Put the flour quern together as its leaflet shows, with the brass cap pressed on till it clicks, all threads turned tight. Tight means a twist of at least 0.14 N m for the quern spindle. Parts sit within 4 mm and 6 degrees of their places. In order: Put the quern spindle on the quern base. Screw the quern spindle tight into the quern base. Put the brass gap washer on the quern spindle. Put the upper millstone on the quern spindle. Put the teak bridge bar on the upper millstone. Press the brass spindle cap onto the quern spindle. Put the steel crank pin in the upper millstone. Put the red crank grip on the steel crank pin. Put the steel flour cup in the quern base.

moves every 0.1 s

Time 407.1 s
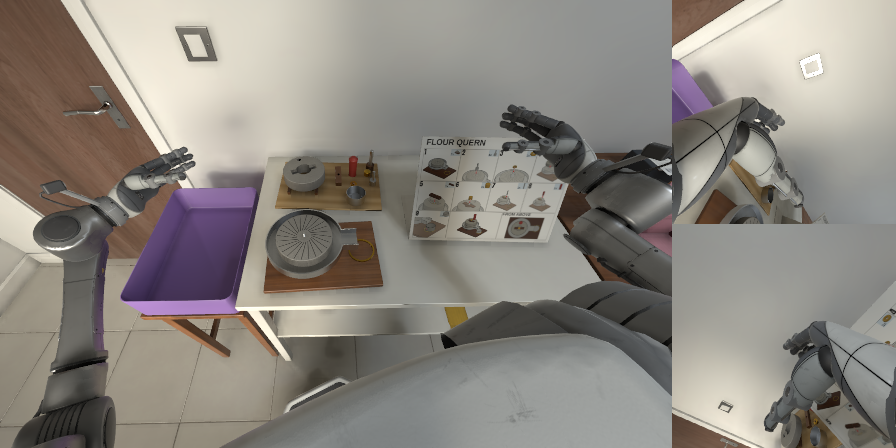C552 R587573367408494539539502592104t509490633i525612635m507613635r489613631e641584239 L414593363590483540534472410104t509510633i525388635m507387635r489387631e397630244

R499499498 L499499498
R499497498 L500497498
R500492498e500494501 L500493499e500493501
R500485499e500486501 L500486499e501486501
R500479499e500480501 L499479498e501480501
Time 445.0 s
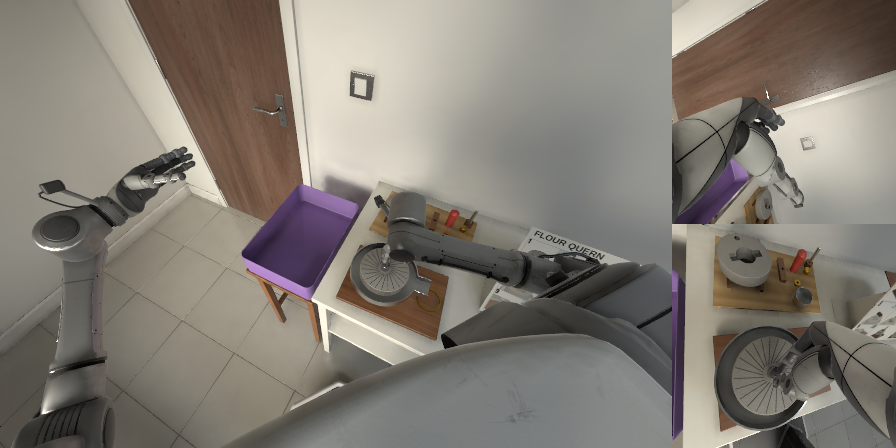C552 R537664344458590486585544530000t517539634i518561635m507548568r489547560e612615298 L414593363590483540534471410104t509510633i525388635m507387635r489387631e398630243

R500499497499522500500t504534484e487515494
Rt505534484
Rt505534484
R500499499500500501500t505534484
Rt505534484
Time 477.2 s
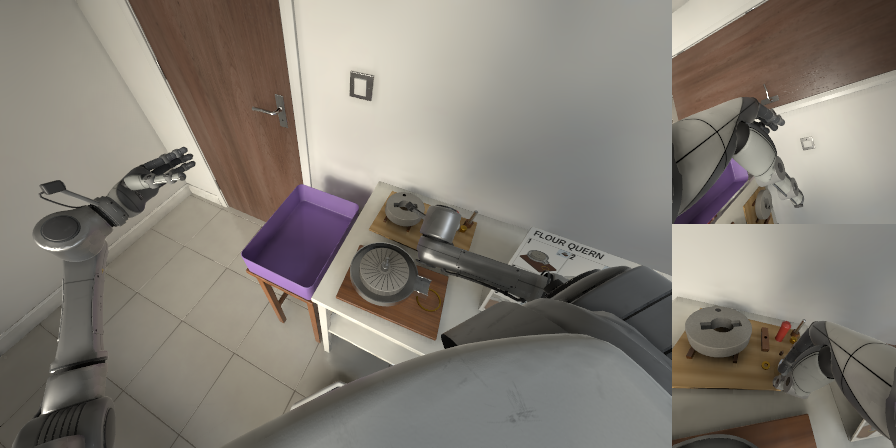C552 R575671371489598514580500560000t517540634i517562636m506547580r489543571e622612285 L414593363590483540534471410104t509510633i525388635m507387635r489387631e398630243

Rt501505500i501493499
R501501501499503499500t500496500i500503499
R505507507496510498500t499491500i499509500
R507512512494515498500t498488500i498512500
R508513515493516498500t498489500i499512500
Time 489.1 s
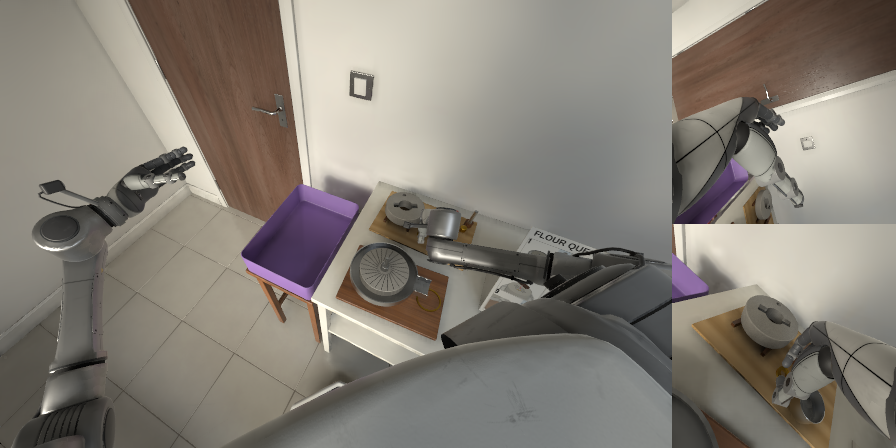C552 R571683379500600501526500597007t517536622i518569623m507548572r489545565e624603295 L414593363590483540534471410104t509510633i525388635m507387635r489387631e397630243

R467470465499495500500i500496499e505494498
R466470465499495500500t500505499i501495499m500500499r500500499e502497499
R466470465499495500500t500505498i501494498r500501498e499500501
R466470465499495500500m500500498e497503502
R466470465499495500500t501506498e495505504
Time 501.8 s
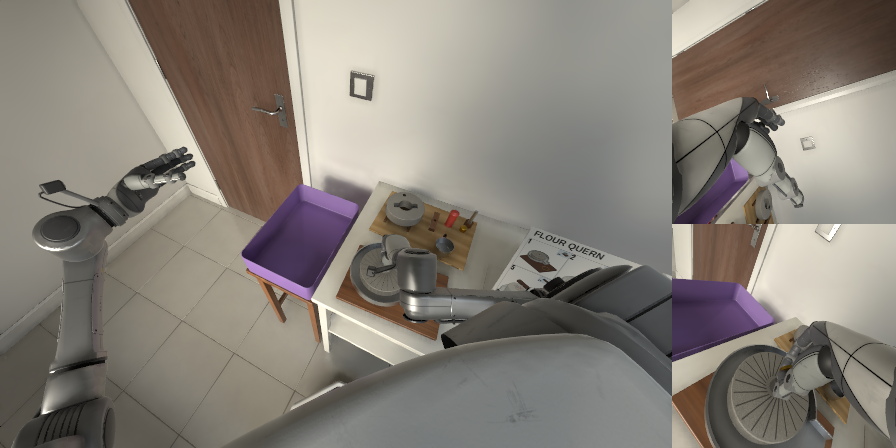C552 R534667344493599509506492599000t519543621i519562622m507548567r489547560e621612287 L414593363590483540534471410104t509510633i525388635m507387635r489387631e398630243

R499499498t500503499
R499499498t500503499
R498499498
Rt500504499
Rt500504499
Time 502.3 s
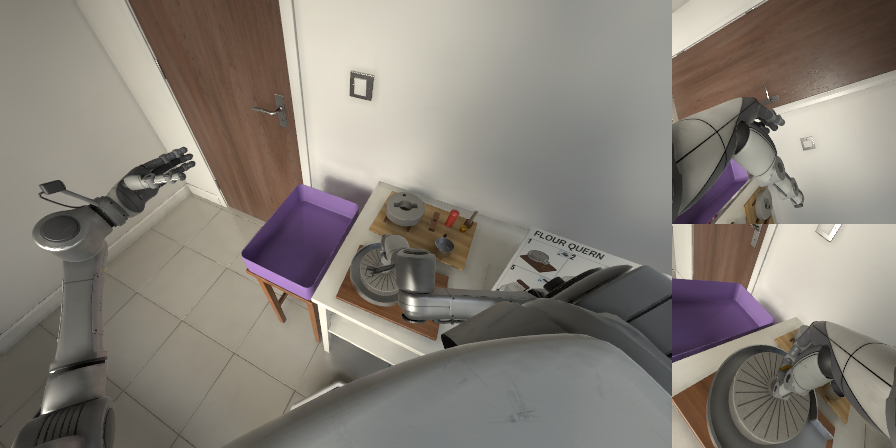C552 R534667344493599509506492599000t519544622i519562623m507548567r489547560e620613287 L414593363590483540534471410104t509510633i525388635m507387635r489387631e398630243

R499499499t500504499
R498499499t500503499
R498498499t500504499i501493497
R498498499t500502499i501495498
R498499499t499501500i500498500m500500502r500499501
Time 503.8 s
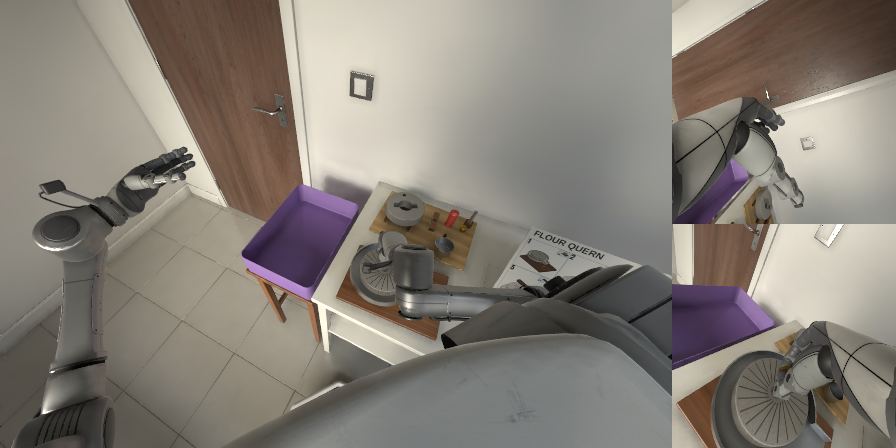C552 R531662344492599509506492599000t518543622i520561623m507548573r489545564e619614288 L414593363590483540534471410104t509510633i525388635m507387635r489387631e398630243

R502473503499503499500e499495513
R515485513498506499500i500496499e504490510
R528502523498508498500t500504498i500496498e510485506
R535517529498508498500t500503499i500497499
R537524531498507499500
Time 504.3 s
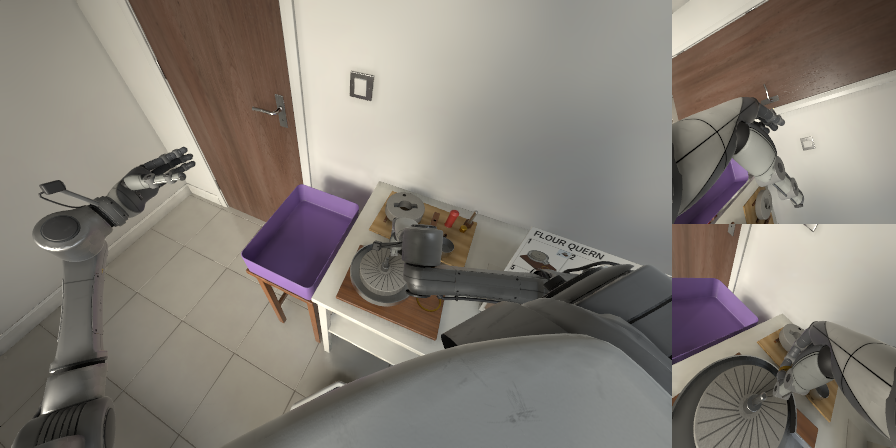C552 R543662355495600506517495598000t519544622i519561623m507548573r489545564e622608292 L414593363590483540534471410104t509510633i525388635m507387635r489387631e398630243

R538527531499507499500t500504499i501496498m500500499r500500499
R537528531499507499500t500505498i501495497m500500498e505492502
R537528531499507499500i501494497m500500497r500501498e502494505
R537527531499507499500t501506498m500501497r500501498e499498506
R537528531499507498500t500506498r500501498e496502506
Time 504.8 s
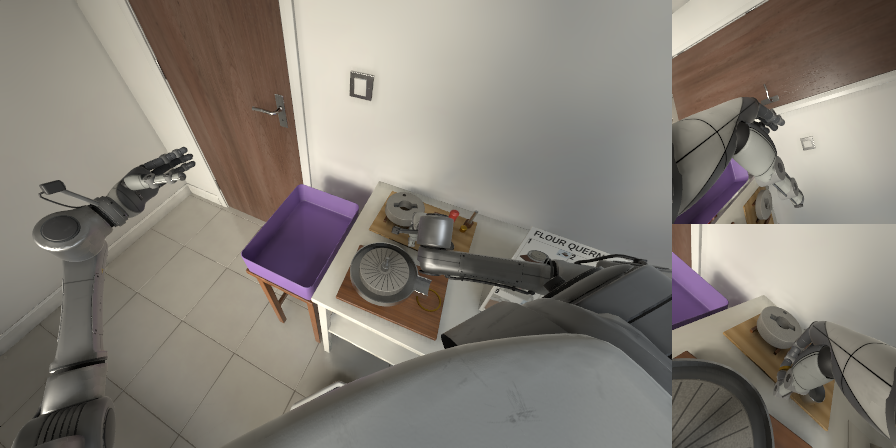C552 R562677371498600503529498596000t519544622i519560623m507548569r489546562e625604292 L414593363590483540534471410104t509510633i525388635m507387635r489387631e398630243

R536528530499507498500i501494497r500501498e493504507
R531531526499507499500t500506498m500500499e489510507
R524534520499506499500e485515506
R515531511500505499500e484517504
R506525504500504499500e485516502
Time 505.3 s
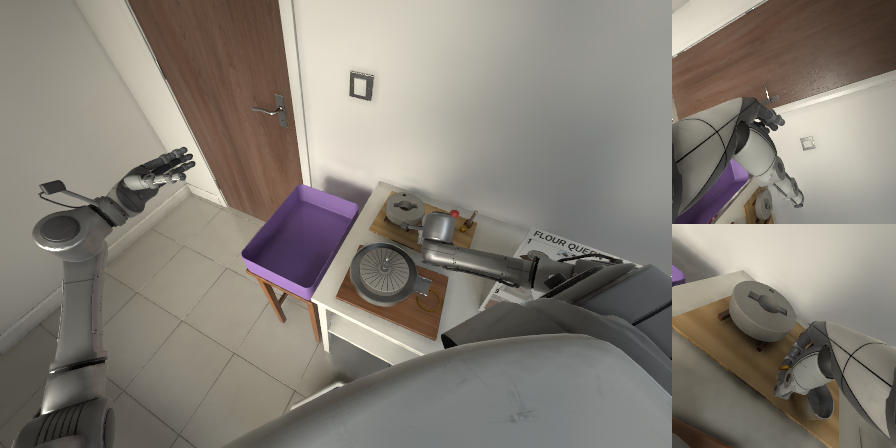C552 R576694382499600500539500592000t519544622i519560623m507549568r489547561e620609295 L414593363590483540534471410104t509510633i525388635m507387635r489387631e397630243

R501519500e488513501
R499513499e491509501
R499509499t500504498i501496498
R499507498t500502499i500498499m500500502r500499501
R500505499t500502499m500499503r500499502
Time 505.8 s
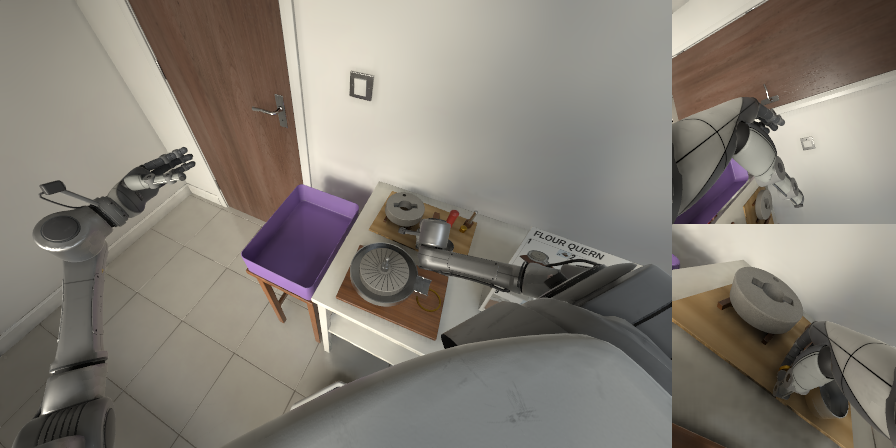C552 R576700382500600500540500591000t519544622i519561623m507548569r489546561e616613295 L414593363590483540534471410104t509510633i525388635m507387635r489387631e398630243

R499503499m500499504r500499503
R499501499r500499503
hold
hold
R500499500m500500501
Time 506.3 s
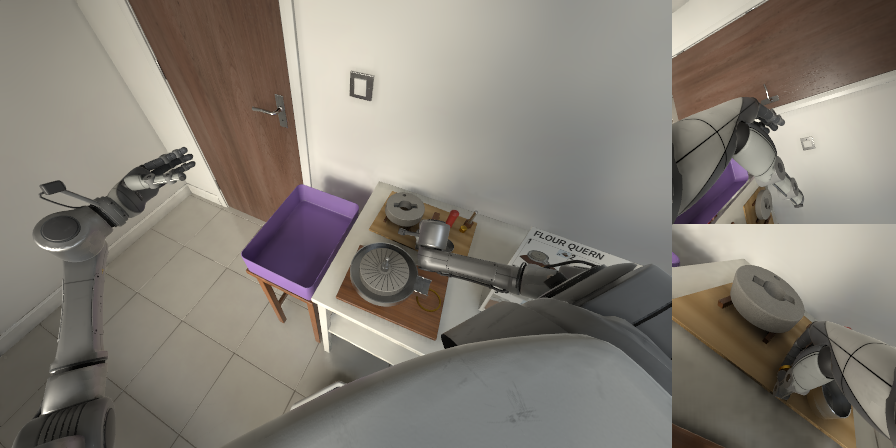C552 R576701383500600500540500592000t519544622i519561623m507547572r489545564e615614295 L414593363590483540534471410104t509510633i525388635m507387635r489387631e398630243

R500499502t500501500i500499500m500500501
R499499503t500499500i500501500m500500499
R499499503m500500499
R500498503t500499500i500501500
R500498504t500499500i500501500
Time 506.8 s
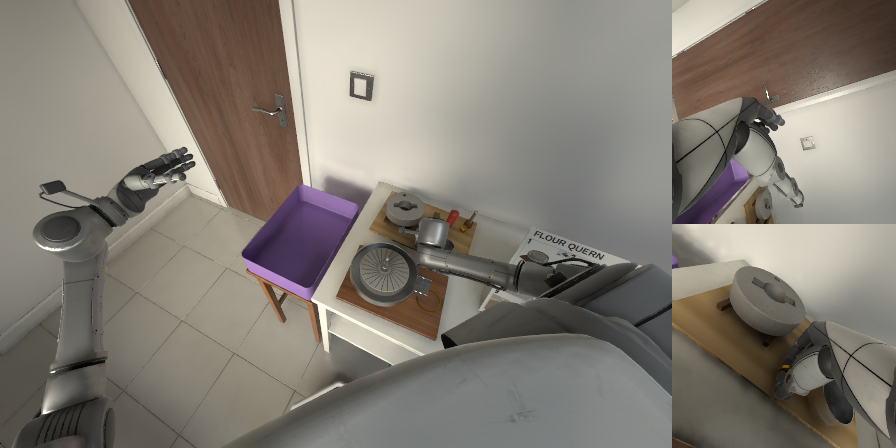C552 R576701385500600500540500592000t518542622i519562623m507547572r489545564e614614296 L414593363590483540534471410104t509510633i525388635m507387635r489387631e398630243

R500498504t499497500i499503500
R500498503t499492500i499507500m500500502r500499502
Rt498489500i499510500m500500505r500499504
R500498500t498488500i499511500m500500505r500499505
Rt498488500i499511500m500500506r500500504
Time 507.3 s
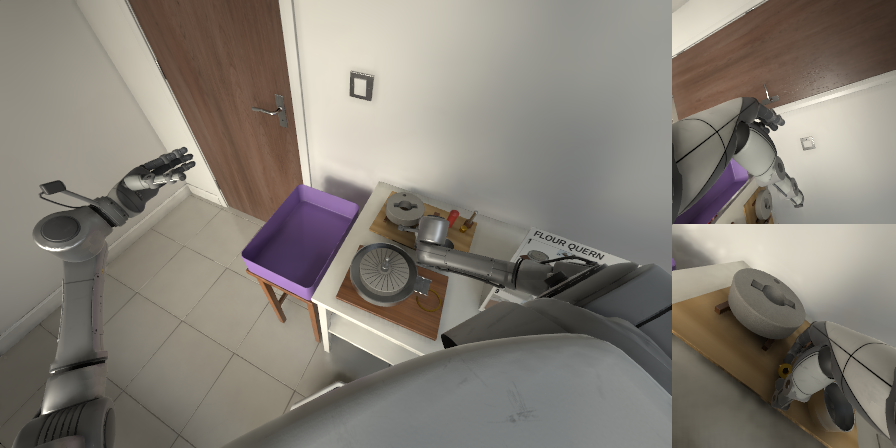C552 R576701386500600500540500592015t516530622i518575623m507547577r489544569e614614297 L414593363590483540534471410104t509510633i525388635m507387635r489387631e398630243

Ri499507500
Rt499495500i499503500r500500502
Ri500499500
Ri500499500
R500499500502500499500
R501499502503500498500
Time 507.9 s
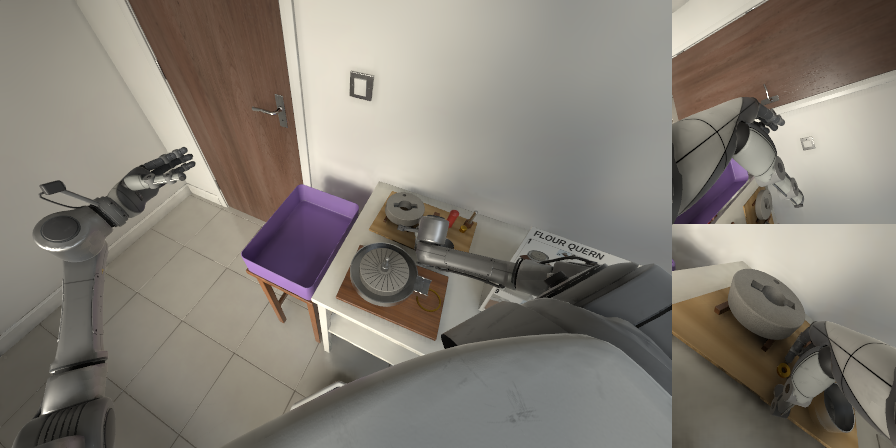C552 R576701386500600501540499592024t515523622i517579623m507547580r489544572e614614297 L414593363590483540534471410104t509510633i525388635m507387635r489387631e398630243

R502499502503500498500
R502499502503500499500
R501500501
hold
R499500499
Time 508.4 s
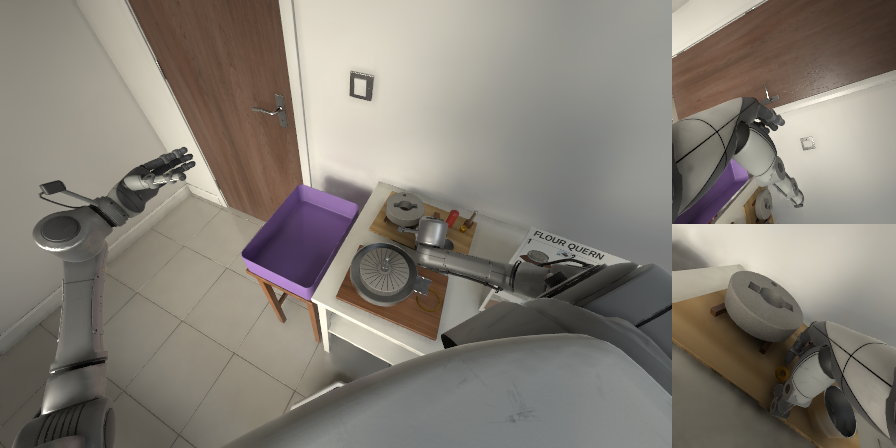C552 R577701388502600504540495591024t515523622i517579623m507547580r489544572e613615296 L414593363590483540534471410104t509510633i525388635m507387635r489387631e398630243

R499500499501500499500
hold
hold
Rt500502500i500498500
Rt501505500i501495500
hold
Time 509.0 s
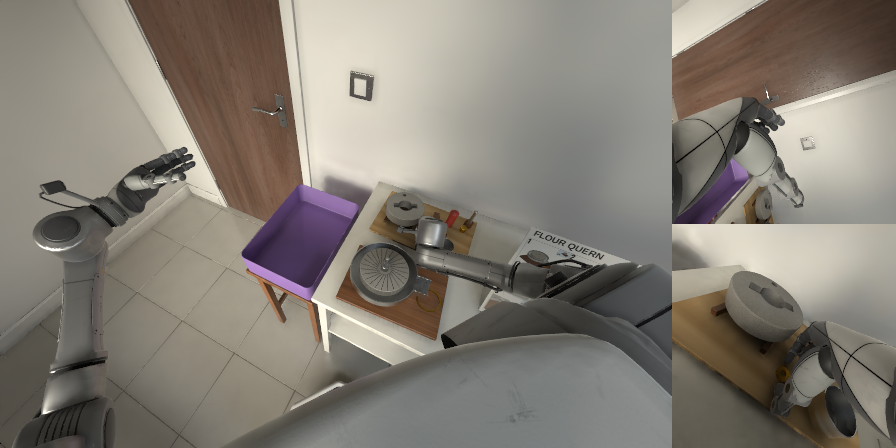C552 R577701388503600505540494591020t516525622i517575623m507547580r489544572e613615296 L414593363590483540534471410104t509510633i525388635m507387635r489387631e398630243

Rt501505500i501495500
Rt500504500i500495500
Rt501504500i500495500
Rt500504500i500495500
Rt501504500i501495500
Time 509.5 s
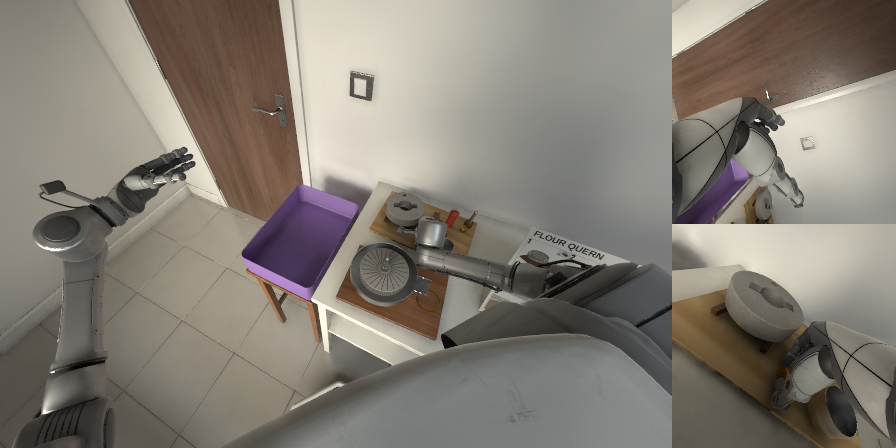C552 R577701388503600505540494591010t517532622i518568624m507547580r489544572e613615296 L414593363590483540534471410104t509510633i525388635m507387635r489387631e398630243

Rt501504500i501495500
Rt501504500i501495500
R500499498t500501500i500498499
Rt500504499i500496498m500500498r500500497
R500500499t500504499m500500496
Rt500505499i501495498r500500497
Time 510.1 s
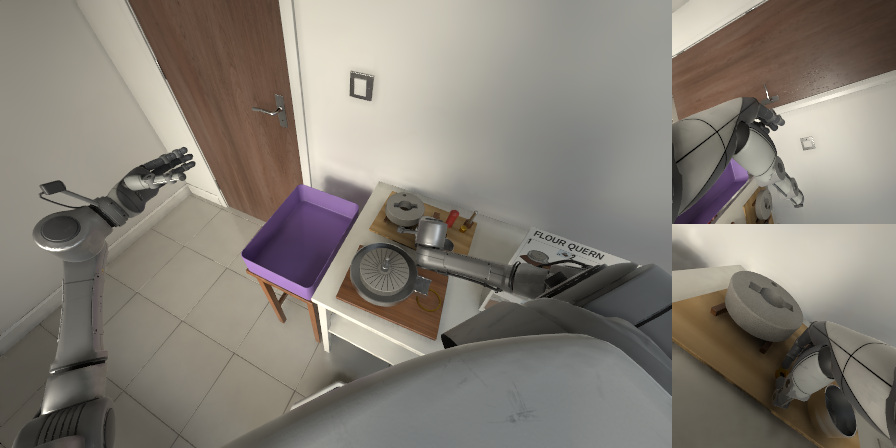C552 R577701388503600505540494591007t517533622i518566624m507547578r489544569e613615296 L414593363590483540534471410104t509510633i525388635m507387635r489387631e398630243

Rt500505499m500500497r500500497
Rt500505499m500500497r500500497
Rt500505499m500500497r500500497
hold
Rt500505499m500501498r500501498
R500499499
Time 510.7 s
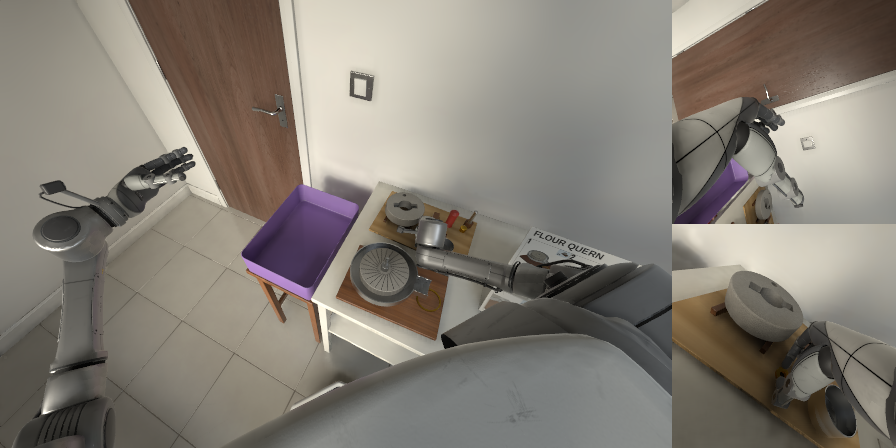C552 R577701388503600505540494591007t517534622i519566624m507547572r489544564e613615296 L414593363590483540534471410104t509510633i525388635m507387635r489387631e398630243

R500497499
R500496499
R500494499t501506498i501494498m500500499r500501499
R500493499m500500498r500501498
R499493499
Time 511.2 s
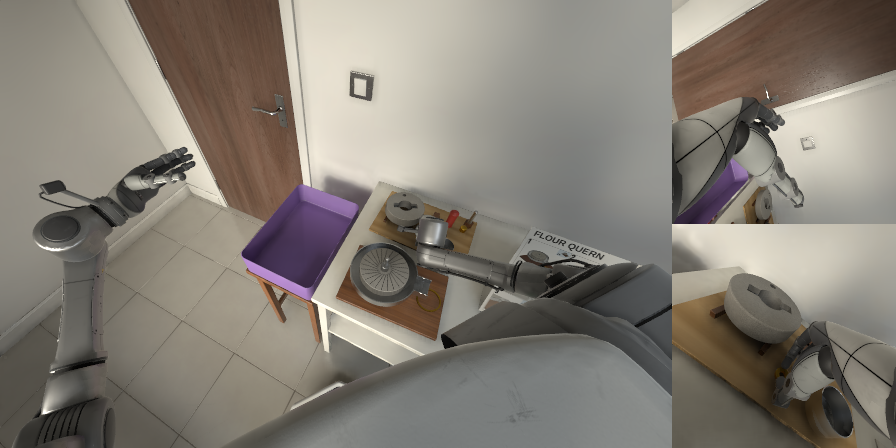C552 R577700388503600505540494591007t517534622i519566624m507548571r489546563e613615296 L414593363590483540534471410104t509510633i525388635m507387635r489387631e398630243

R499491498500499500500m500500498r500501498
R497481496500494500500
R494470492500489500500
R485464482500485500500e524473499
R476463473500482500500
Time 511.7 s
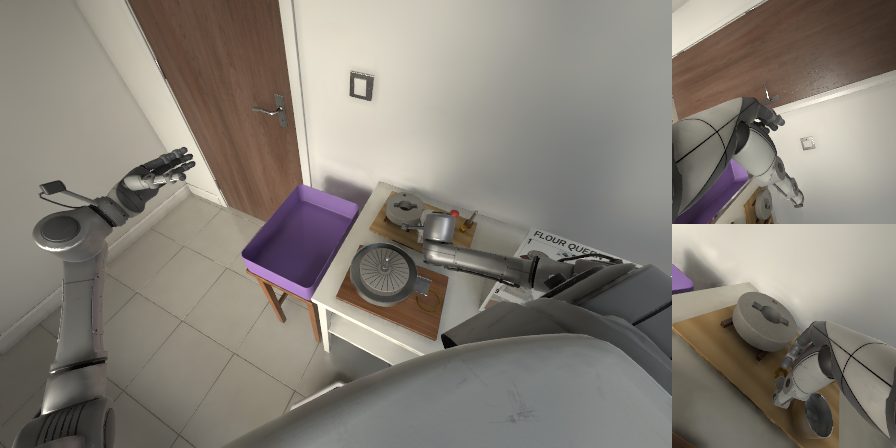C552 R574689384502600506527494596007t517534622i519566624m507548569r489547561e621607295 L414593363590483540534471410104t509510633i525388635m507387635r489387631e398630243

R470465466500481500500
R467467464499482501500
R466469464499482501500
R467469464499482500500e512478502
R467469463499482500500e511478504
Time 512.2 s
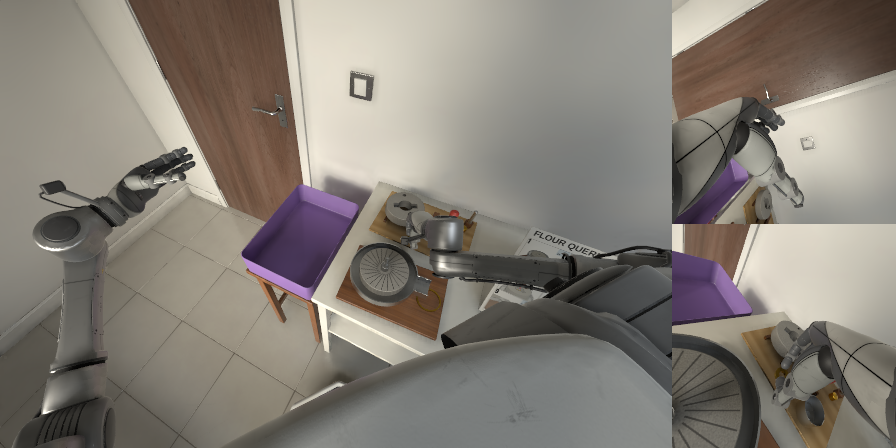C552 R557672367501600506495494600007t517534622i519566624m507548569r489547561e630596293 L414593363590483540534471410104t509510633i525388635m507387635r489387631e398630243

R467469463499482501500e508481505
R467469462499482501500e506484505
R467470464500482500500e504485508
R470479467500481500500e501489508
R474490472499482501500
